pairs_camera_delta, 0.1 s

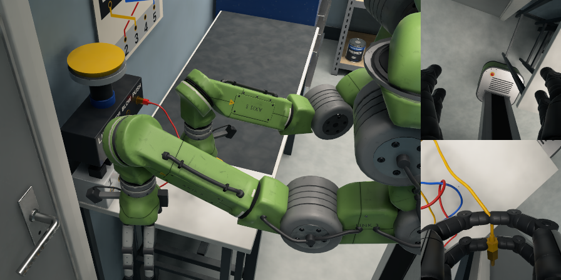R -30 93 1105, -3 74 67, 44 61 -66, 0, tips 19 -6 128, 18 4 128, -18 13 129, -18 -10 127. L -126 187 898, -3 74 67, 3 -67 74, 126, tips 18 74 147, 18 -74 147, -18 -74 147, -18 74 147. Base. Camera 932, 3 -74 -67

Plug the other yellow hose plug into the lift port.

R: position x=-34 y=-22 z=-16 rotation rx=-0.6 ry=+11.2 rz=+10.7 thumb thumb_x=+0 thumb_y=+18 thumb_z=-13 index index_x=+0 index_y=-27 index_z=-23 middle middle_x=+0 middle_y=-28 middle_z=-22 ring ring_x=+0 ring_y=+26 ring_z=-17 | L: position x=+0 y=+0 z=+0 | base forward=+0 left=+0 turn_left=+0.0
